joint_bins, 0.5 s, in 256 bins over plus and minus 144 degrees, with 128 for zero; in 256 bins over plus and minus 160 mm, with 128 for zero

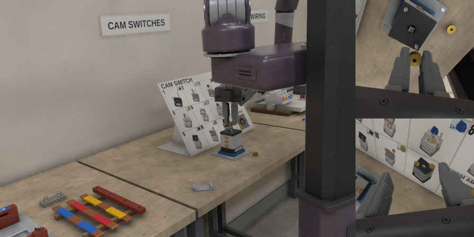R joints 15 34 64 74 101 46 10, 453 -132 161, 40 62 -67, 84 -54 1, 66. L joints -35 26 58 89 -1 7 163, 304 21 132, -1 1 -100, -79 -61 0, 18. Torso joints 925. Base. Camera -690 713 466, 87 -43 -25, -46 -89 -8

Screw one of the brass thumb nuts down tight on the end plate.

128 128 128 128 128 128 128 180 127 128 128 128 125 127 133 0 128 128 128 128
